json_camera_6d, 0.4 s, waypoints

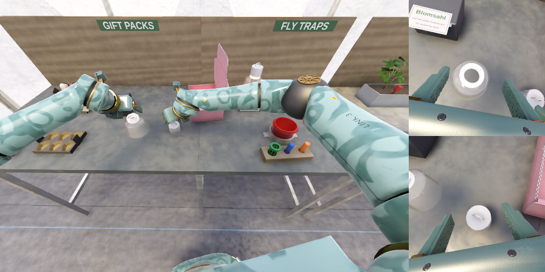R -129 -80 623, -40 9 91, 81 -43 40, 76. L -304 -100 581, -7 4 100, 99 -8 7, 84. Base. Camera 499, 0 -67 -74
{"right": {"position": [-0.129, -0.080, 0.623], "rotation": [-0.431, -0.897, -0.093, 0.811, -0.431, 0.396], "gripper": 0.076}, "left": {"position": [-0.304, -0.100, 0.581], "rotation": [-0.082, -0.996, 0.031, 0.994, -0.080, 0.072], "gripper": 0.084}, "base": [0.000, 0.000, 0.000]}

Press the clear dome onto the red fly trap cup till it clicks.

{"right": {"position": [-0.129, -0.080, 0.623], "rotation": [-0.431, -0.897, -0.094, 0.811, -0.431, 0.396], "gripper": 0.076}, "left": {"position": [-0.305, -0.110, 0.589], "rotation": [-0.081, -0.996, 0.028, 0.994, -0.079, 0.073], "gripper": 0.084}, "base": [0.000, 0.000, 0.000]}
